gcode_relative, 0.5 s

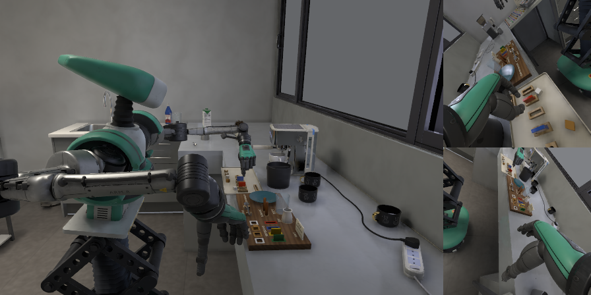R 330 -423 1041, 0 0 -100, 51 86 0, 96, tips 15 -12 123, 21 106 124, 4 106 125, -13 107 122, -28 104 102. L 499 363 930, 0 -8 -100, -3 100 -8, 8, tips 15 -31 124, 16 -63 126, 6 -44 74, -10 -41 66, -21 -39 59. Base. Camera 306 -933 1395, 6 97 -25, 100 -6 1

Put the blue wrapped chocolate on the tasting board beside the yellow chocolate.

T2 G91 G1 X-5.6 Y51.8 Z-15.1 A0.0 B0.0 C0.0 S8.1
